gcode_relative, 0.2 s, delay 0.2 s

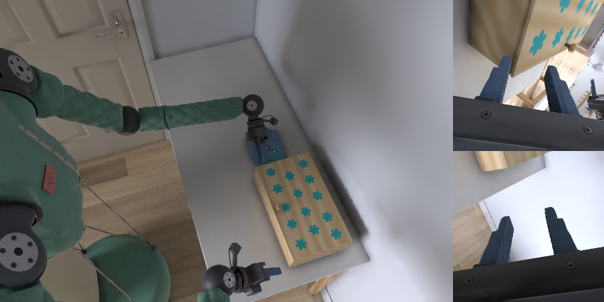R 642 -345 1027, 77 1 -64, 64 0 77, 40. L 784 93 913, -5 -82 -57, 8 -58 81, 42. Base. Camera 451 -537 2155, 14 49 -86, 96 -29 -1

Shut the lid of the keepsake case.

T1 G91 G1 X-2.8 Y-0.4 Z0.9 A0.1 B0.1 C0.0 S56.5
T2 G91 G1 X-2.7 Y8.3 Z6.1 A0.4 B0.1 C2.0 S42.1
